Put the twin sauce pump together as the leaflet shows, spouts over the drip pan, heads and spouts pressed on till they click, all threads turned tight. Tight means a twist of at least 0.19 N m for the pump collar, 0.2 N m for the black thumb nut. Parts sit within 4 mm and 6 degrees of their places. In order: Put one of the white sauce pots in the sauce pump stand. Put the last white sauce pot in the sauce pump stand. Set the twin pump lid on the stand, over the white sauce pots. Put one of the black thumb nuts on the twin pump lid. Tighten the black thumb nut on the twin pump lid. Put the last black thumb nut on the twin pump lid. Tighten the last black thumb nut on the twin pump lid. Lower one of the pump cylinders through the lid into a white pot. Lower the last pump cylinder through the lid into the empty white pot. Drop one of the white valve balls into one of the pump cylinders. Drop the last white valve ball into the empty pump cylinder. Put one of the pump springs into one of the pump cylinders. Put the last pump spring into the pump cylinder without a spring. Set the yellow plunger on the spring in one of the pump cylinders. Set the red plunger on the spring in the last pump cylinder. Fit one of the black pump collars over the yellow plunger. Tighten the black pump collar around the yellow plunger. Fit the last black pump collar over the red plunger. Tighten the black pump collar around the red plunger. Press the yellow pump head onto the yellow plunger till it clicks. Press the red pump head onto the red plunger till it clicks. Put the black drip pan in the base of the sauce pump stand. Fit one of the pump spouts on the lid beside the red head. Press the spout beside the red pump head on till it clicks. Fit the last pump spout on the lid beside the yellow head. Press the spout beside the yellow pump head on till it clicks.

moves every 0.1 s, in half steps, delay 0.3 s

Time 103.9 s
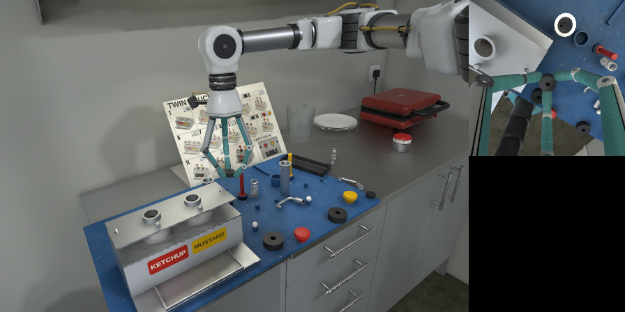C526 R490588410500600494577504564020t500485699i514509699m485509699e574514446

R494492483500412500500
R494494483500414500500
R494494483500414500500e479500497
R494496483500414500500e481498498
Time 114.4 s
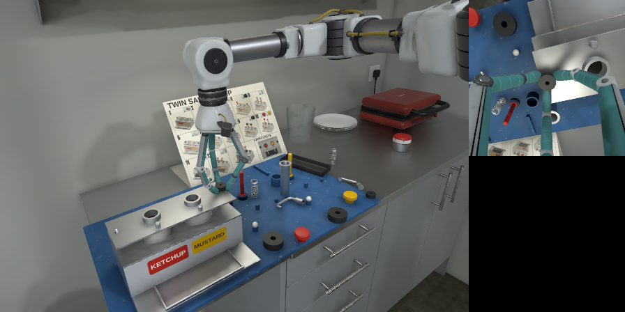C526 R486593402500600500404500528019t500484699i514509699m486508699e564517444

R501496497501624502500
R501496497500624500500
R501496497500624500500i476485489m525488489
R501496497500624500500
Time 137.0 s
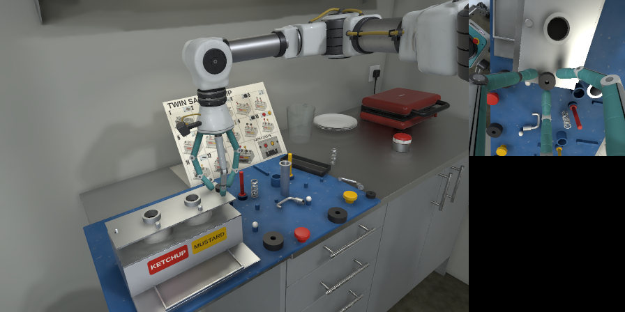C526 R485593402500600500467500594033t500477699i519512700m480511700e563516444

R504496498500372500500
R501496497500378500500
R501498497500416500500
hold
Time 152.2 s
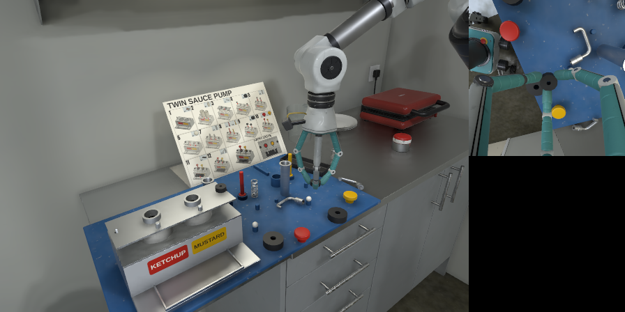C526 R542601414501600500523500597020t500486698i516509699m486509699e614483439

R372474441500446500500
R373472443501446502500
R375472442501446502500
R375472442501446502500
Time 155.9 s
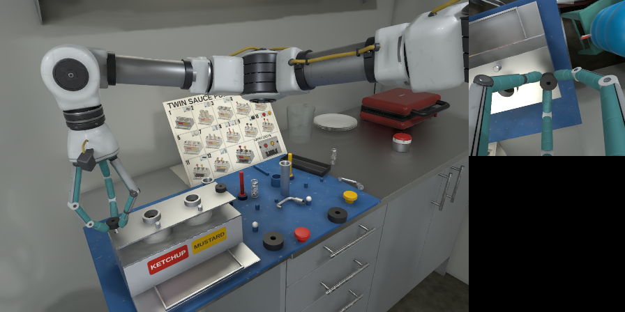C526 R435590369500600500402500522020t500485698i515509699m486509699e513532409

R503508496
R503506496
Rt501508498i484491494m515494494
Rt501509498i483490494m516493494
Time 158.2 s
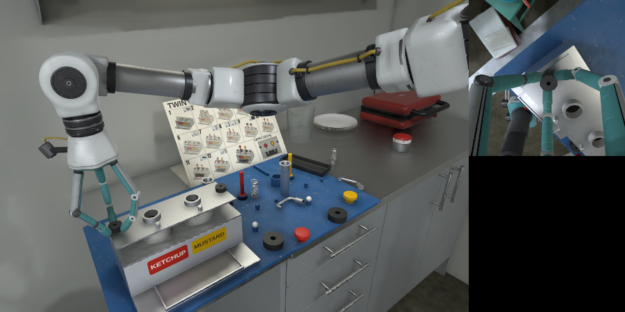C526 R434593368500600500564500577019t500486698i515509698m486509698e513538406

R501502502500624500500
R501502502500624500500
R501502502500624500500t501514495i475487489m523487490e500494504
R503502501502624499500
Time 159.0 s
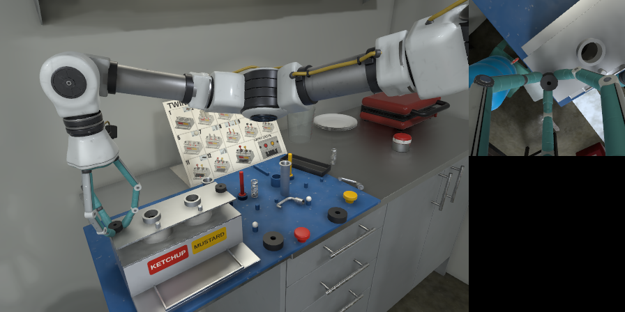C526 R434593369500600500578500437019t500486698i516509698m487510698e513540405

R506502499500624500500t501514496
R506502499500624500500t501514496e503498505
R505502497500624500500t501515496i474488490m522488491
R505502497500624500500t501515495
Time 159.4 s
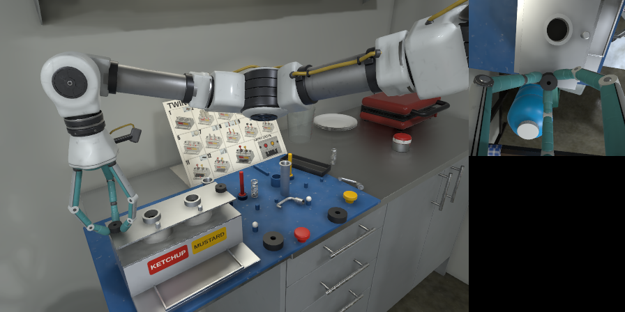C526 R434593369500600500511500401019t500486698i516509698m487509698e513540406

R505502497500608500500
R503502496500568500500
R503502496500530500500
hold
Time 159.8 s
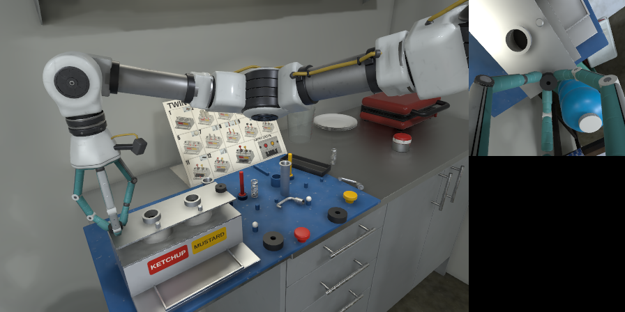C526 R435593369500600500438500421019t500485699i515509698m486508698e514541406

hold
hold
R501502497500492500500t501509497i484492494m514493495
R500500496500478500500t500502499i497499499m502499499
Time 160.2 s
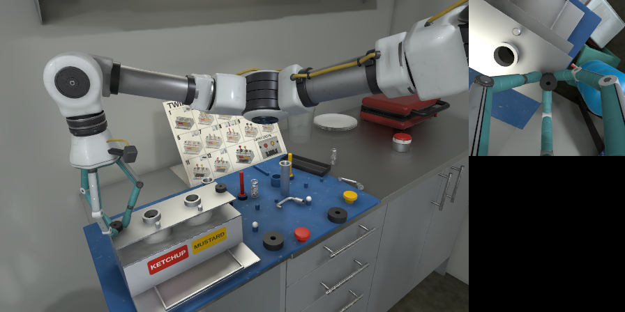C526 R435593369500600500418500443019t500486699i515509698m486508698e514542405

R499498494502442499500t500499500i501500500m500501500
R499496494502406499500t500499500i502501500m499501500
R500496496500380500500t500499500i502501500m500502500
R501496497500372500500t500499500i502501500m499502500
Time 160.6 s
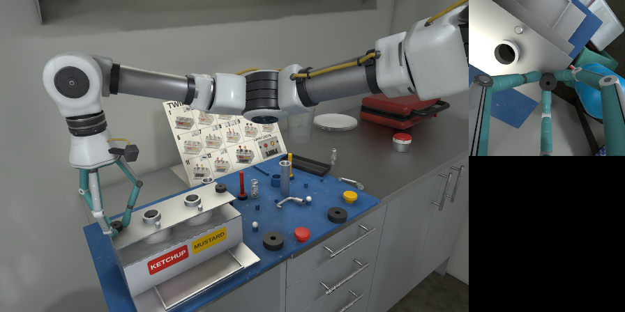C526 R435593369500600500423500436021t500484699i515510698m484508698e514542405

R502494499500372500500t500499500
R503494496500372500500i500499500
R503498496500372500500i499499500
R503498496500370500500t500497500i500500501m499501501
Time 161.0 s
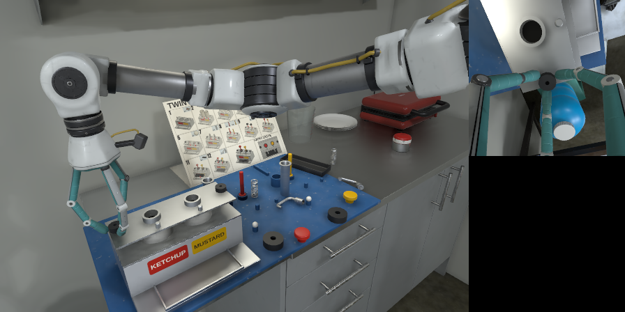C526 R434593369500600500486501401026t500481699i518511698m483510698e513539406

R502496499498370501500i501501501
R504496498500370500500
R504496498500372500500t500499500i501500500m499500500
R503498496500372500500
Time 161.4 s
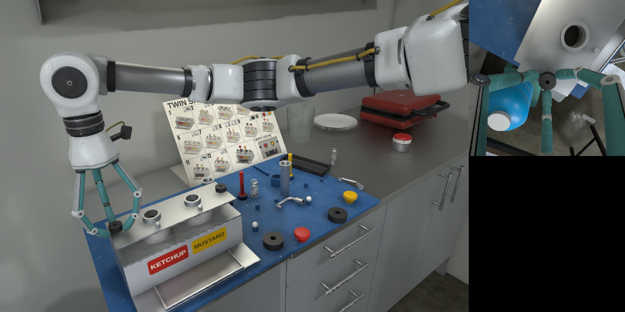C526 R434593369500600501563500422029t500479699i518511699m482511699e513536407

R503498496500372500500i501500500
R504498498500372500500m499501500
R504496498498370501500
R502496499498370501500
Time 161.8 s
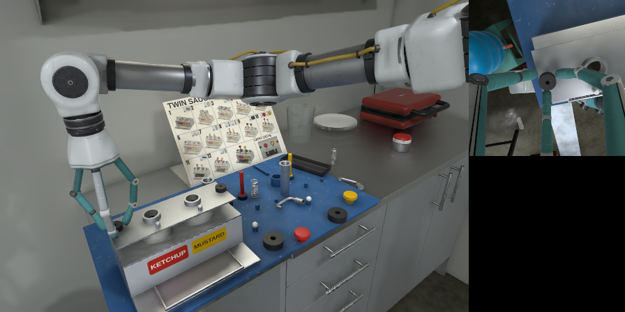C526 R434593369500600500600500493031t500478699i519511699m481511699e513533408

R502498499500372500500
R504498498500372500500
R503496496500372500500
R503496496500370500500
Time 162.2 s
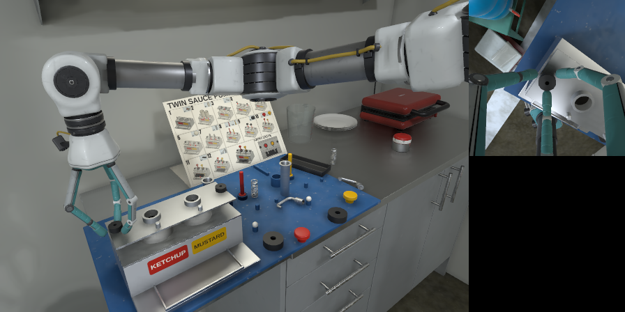C526 R434593369500600500573500568032t500478699i520511699m480512699e513531409

R503496496500370500500
R502498499498372501500
R502496499498372501500
R504498498500372500500
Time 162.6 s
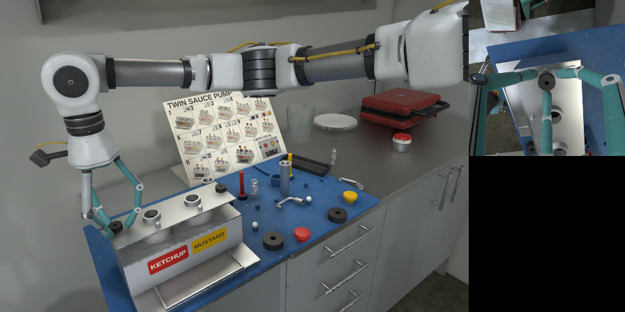C526 R434593369500600500500500600032t500478699i520511699m480512699e513529410

R503496496500370500500
R503498496500370500500
R501498497500372500500
R502498499500380500500
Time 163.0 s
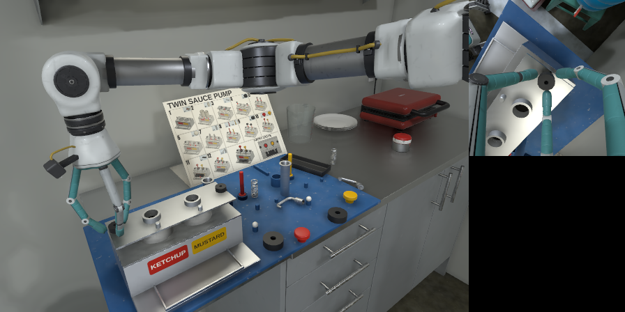C526 R434593369500600500427500569032t500478699i520511699m480512699e513528410

R504496498500416500500
hold
hold
hold
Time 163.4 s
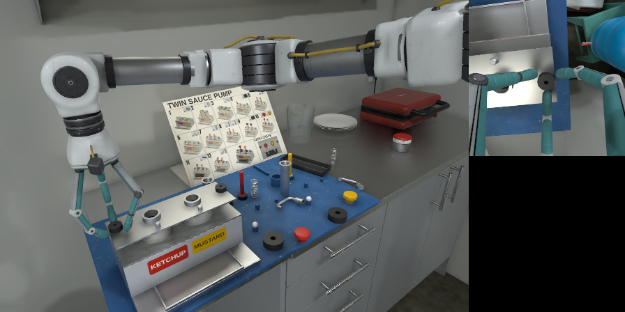C526 R434593369501600500400501498032t500478699i520511699m480512699e513526410

hold
Rt500504500i496498500m504498500
hold
Rt500504500i496498500m504498500
Rt500504500i496498500m504498500
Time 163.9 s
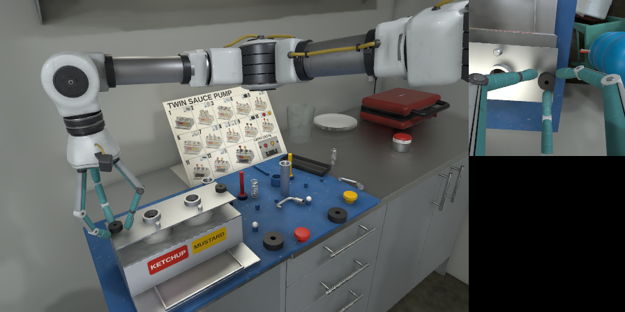C526 R434593369501600500401501488032t500478699i519511699m480512699e513526410

Rt500499500m504497500
Rt500503499i495497498m505497498
Rt500511496i487492494m513492494
Rt500518494i478488491m522487491
R503498496500524500500t500519493i477487490m523487490
R503496496500568500500t500518494
R503496496500606500500m521485491e501514497
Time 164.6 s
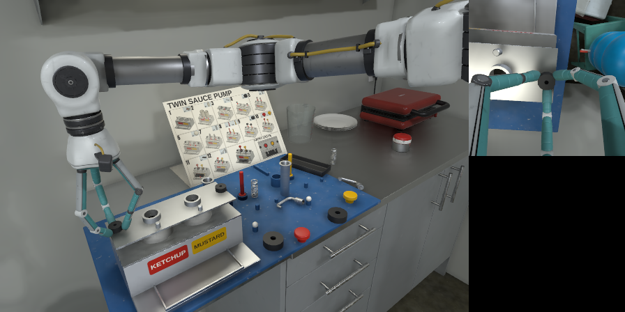C526 R434593369501600500401501488021t500483699i514508699m486509699e513526410

R503496496501624502500
R503496496501630502500
R503496496500630500500
R503496496500630500500
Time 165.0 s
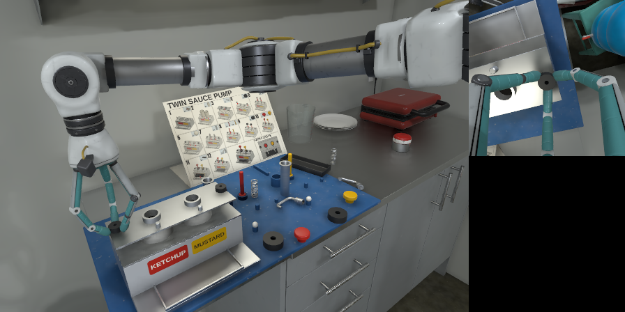C526 R434593369501600500405501532020t500484698i514508699m486509699e513527410

R503496496500630500500
R503496496500630500500i479486490m521485490
R503496496500630500500
R503496496500630500500
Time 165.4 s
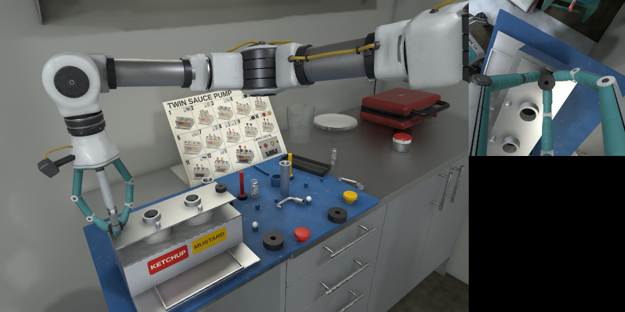C526 R434593369500600500459500591020t500484698i513509699m486509699e513529410

R503496496500630500500
R503496496500630500500
R503496496500630500500
R503496496502632499500
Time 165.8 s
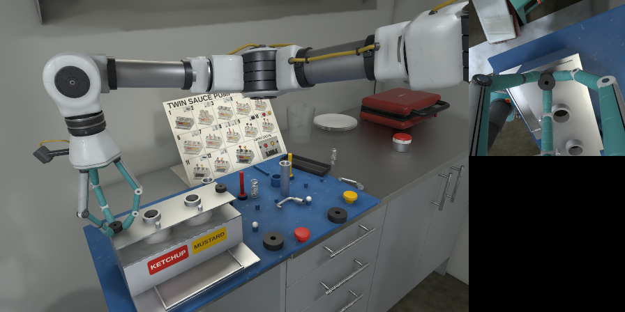C526 R434593369500600499540500592020t500484698i513508698m486509699e513530410

R501496497502632499500
R501496497502630499500e501518493
R501496497501630502500i479485490m521484490
R501496497501630502500
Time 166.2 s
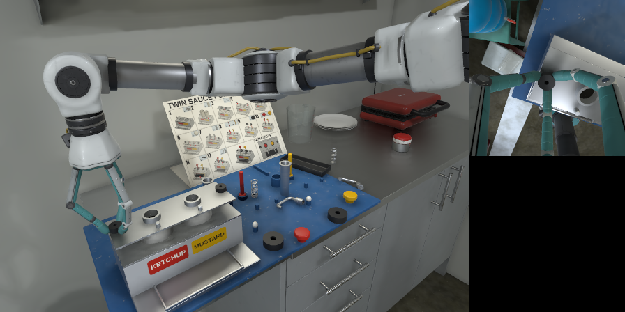C526 R434593369500600500595500533020t500483698i514508699m486509699e513532409

R501496497500630500500
R501496497500630500500
R502496499500630500500
R502496499502632499500
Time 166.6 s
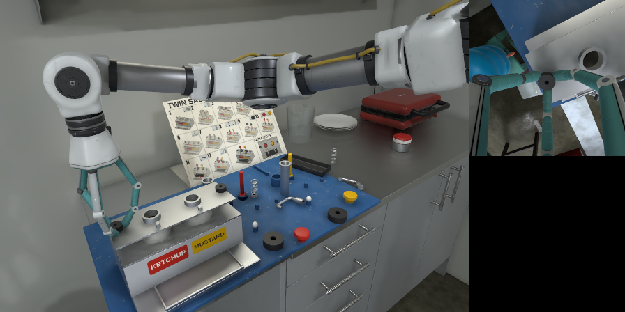C526 R434593369500600500588500453020t500483698i514508699m486509699e513535408

R502496499500632500500
R502496499500630500500
R504496498500630500500
R504496498500630500500
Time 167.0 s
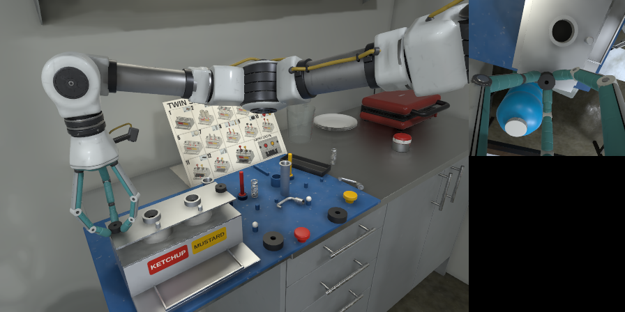C526 R434593369500600500525500403020t500483698i515507699m486509699e513537407

R504496498500630500500
R504496498500606500500t500517494i477487490m520484490
R504496498500562500500
hold
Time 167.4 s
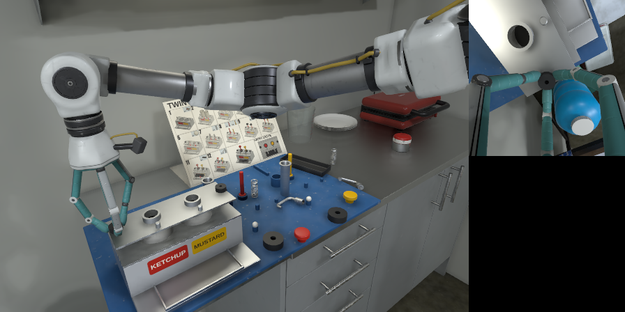C526 R434593369500600500445500416020t500483698i515507699m486508699e513539406

hold
R503496496
Rm521487490
hold
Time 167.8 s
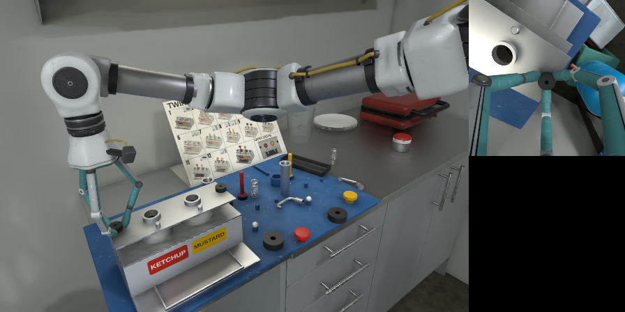C526 R434593369500600500418500442020t500483698i514508699m486507699e513541406

hold
R503496496500492500500t500513496i483489494m516490494
R504496498500478500500t500505499i494496498m505496498
R504496498500442500500t500499500i501500500m499500500
R504494498500406500500t500499500i501500500m499500500
R504496498500382500500t500498500i502500500m499501500
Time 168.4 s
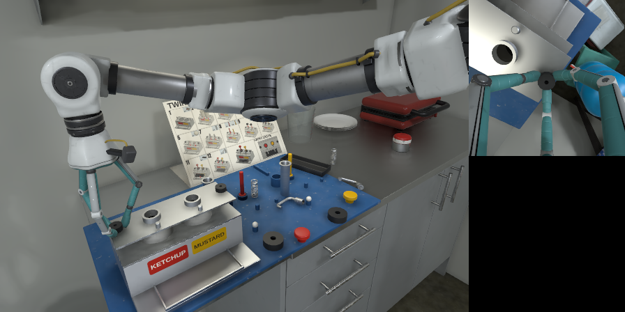C526 R434593369500600500420500440020t500483698i514508699m486508699e513541406

R504496498501374502500i502500500m499501500
R504496498501372502500t500499500
R503498496500372500500
R503498496500372500500i502501500m499501500
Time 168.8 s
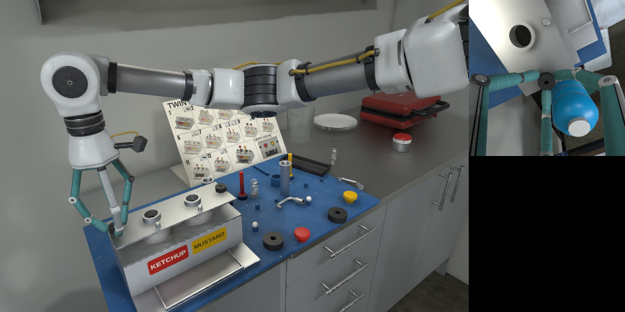C526 R434593369500600500467500406025t500480699i516509699m483509699e513539406

R501496497500370500500t500499500m498501500e501496502
R504496498500370500500t500498500i502501500m498501500
R504498498500370500500m499501500
R504498498500372500500i501501500
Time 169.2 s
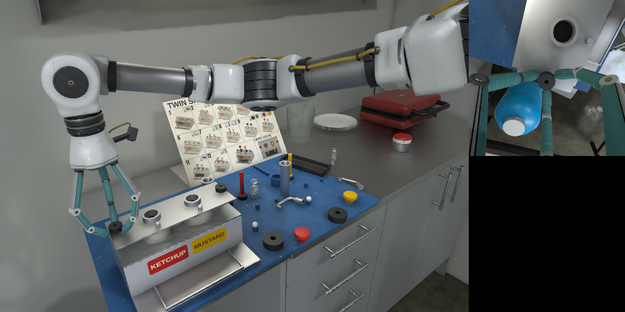C526 R434593369500600500546500411028t500480699i518510699m482510699e513536408

R502498499501372502500
R501496497501372502500
R503496496500372500500
R504496498500372500500
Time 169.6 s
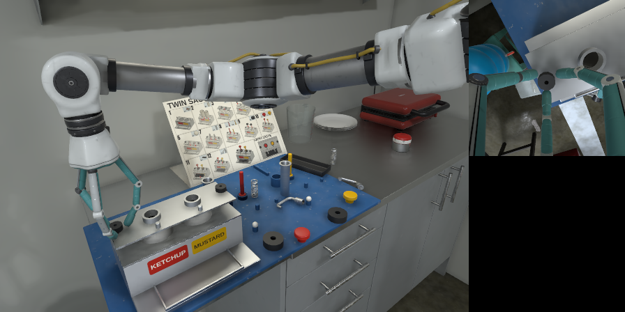C526 R435593369500600500596500474031t500478699i520511699m481511699e513535408

R504496498500370500500
R502496499500370500500
R503498496500372500500
R503498496500372500500
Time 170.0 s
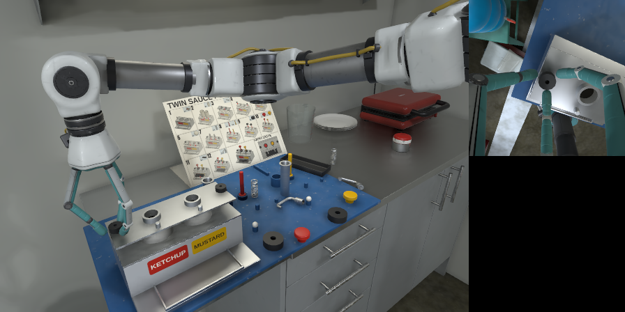C526 R434593369500600500585500552032t500478699i520511699m481511699e513532409

R504498498500372500500
R502496499500370500500
R501496497500370500500
R501496497500372500500
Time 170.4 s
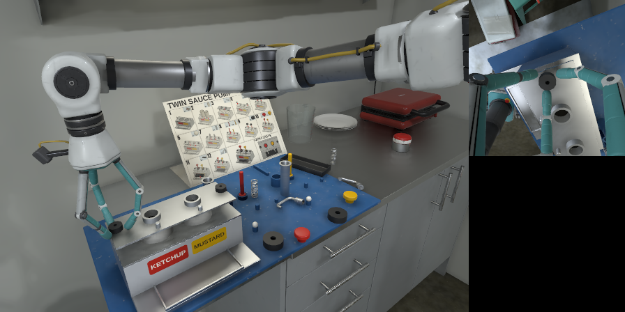C526 R434593369500600500520500598032t500478699i520511699m481511699e513530410

R503498496500372500500
R504498498500372500500
R504496498499370498500
R504496498500370500500
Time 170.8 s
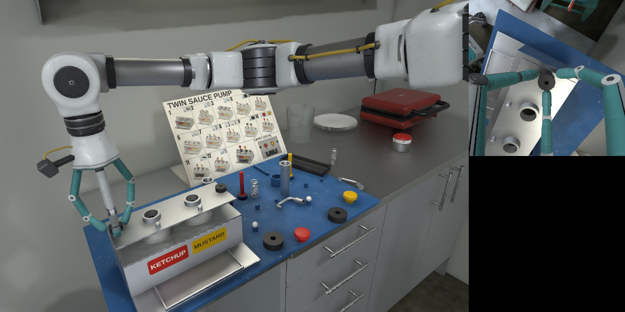C526 R434593369500600500442500582032t500478699i520511699m481511699e513528410

R503496496500378500500
R503498496500418500500
R504498498500460500500
hold
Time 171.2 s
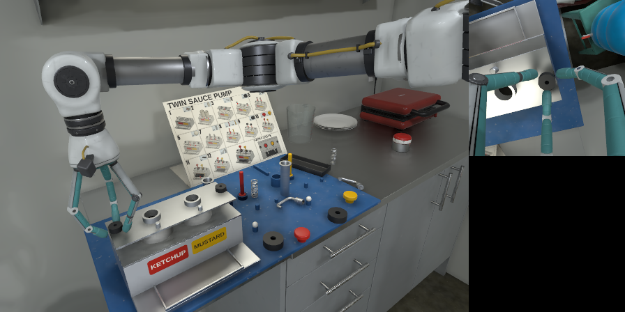C526 R434593369500600500401500513032t500478699i520511699m481511699e513527410

hold
hold
R501496497t500501500i498499500m502499500
Rt500503500i496498500m504498500
